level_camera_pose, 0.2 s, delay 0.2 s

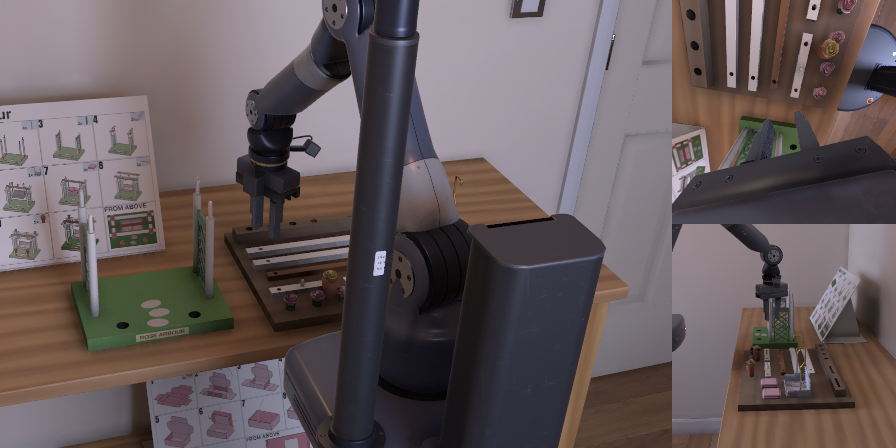R -59 868 1530, 0 100 0, 75 0 -67, 32. Base. Camera 1021, 4 49 87, 100 -8 0
R485717632500600500575500433032 B500500500

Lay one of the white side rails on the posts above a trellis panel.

R496725633500600500551500414032
